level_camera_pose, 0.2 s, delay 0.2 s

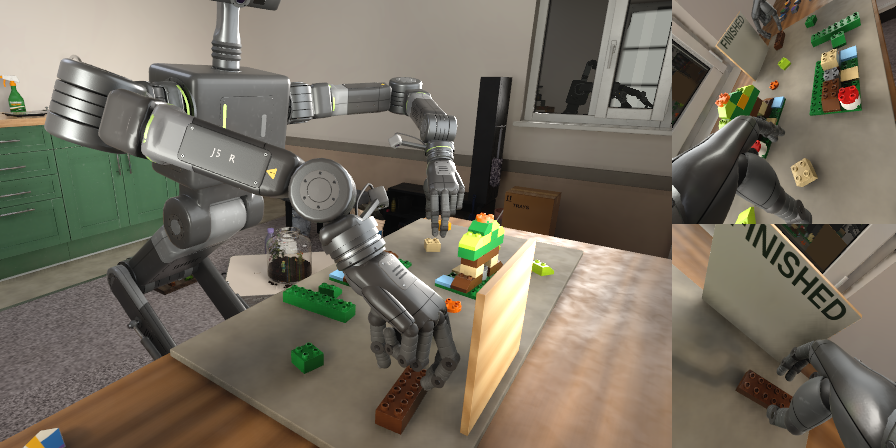R 85 312 430, 0 100 0, 85 0 -52, 41, tips 15 19 124, 24 75 125, 6 75 125, -10 40 66, -21 39 59. L 223 300 935, 0 100 0, 2 0 100, 96, tips 15 12 123, 23 -105 125, 7 -104 126, -10 -40 66, -21 -39 59. Base. Camera 1117, 0 31 95, 100 -1 0
R521578357500600500585500448041t500500500i500500500m500500500r500500500l500500500 L556575484500600500502500600096t500500500i500500500m500500500r500500500l500500500 B500500500

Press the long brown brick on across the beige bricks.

L556577484500600500503500600076t500483501i500513500m500512499r500499500
